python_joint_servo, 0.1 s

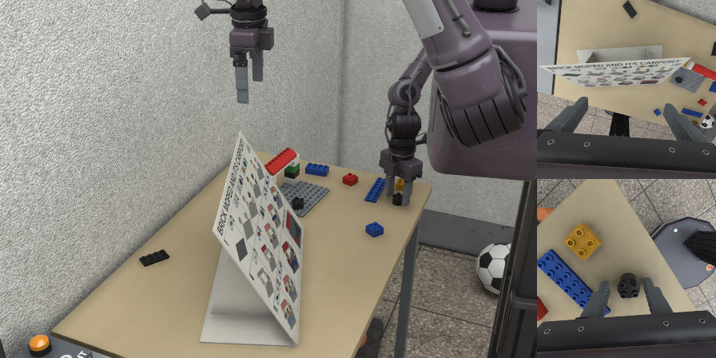R joints 52 94 -114 123 -32 -26 57, 184 -373 20, 0 0 -100, -73 68 0, 49. L joints 152 -4 -138 90 -35 62 -172, 484 -12 445, 0 0 -100, 0 -100 0, 110. Torso joints 877. Base. Camera 183 1153 902, 20 -85 -48, -98 -22 -1
right.servo_j([0.906, 1.642, -1.982, 2.148, -0.556, -0.460, 0.988])
right.gripper.move(0.049)
left.servo_j([2.652, -0.068, -2.411, 1.568, -0.609, 1.079, -3.004])
left.gripper.move(0.110)
torso.move(0.877)
base.move(0.000, 0.000, 0.000)

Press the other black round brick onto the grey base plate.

right.servo_j([0.905, 1.643, -1.982, 2.149, -0.557, -0.459, 0.988])
right.gripper.move(0.009)
